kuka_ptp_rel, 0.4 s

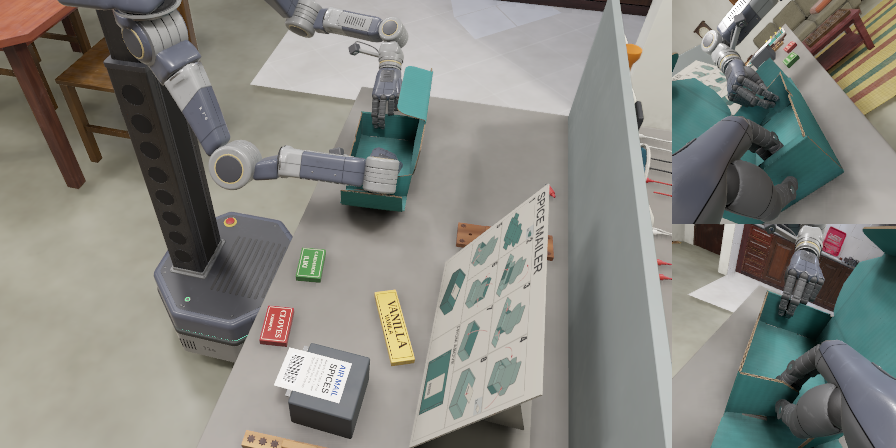R joints 26 46 -39 50 80 -95 -73, 498 -119 40, -27 26 -93, 13 96 23, 0, tips 12 46 122, 24 55 126, 7 60 125, -10 43 56, -21 42 50. L joints 49 42 -70 77 89 -74 -76, 478 106 46, 7 -27 -96, -6 96 -27, 5, tips 17 -41 121, 23 -61 125, 6 -61 125, -10 -43 56, -22 -41 51. Torso joints 588. Base. Camera 698 -1132 942, -19 67 -72, 97 26 -1

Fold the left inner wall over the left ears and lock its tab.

R: PTP_REL {A1 0.01, A2 0.34, A3 0.01, A4 1.22, A5 -0.26, A6 -0.28, A7 0.71}
R: SET_thumb({thumb_x -2.8, thumb_y -2.9, thumb_z 1.1})
R: SET_index({index_x 1.1, index_y 3.2, index_z 1.6})
R: SET_middle({middle_x 0.4, middle_y 3.6, middle_z 1.5})
R: SET_little({little_x 0.2, little_y 0.9, little_z 0.2})
L: PTP_REL {A1 0.07, A2 -0.01, A3 -0.02, A4 0.10, A5 -0.02, A6 -0.02, A7 0.04}
L: GRIP(0.0)
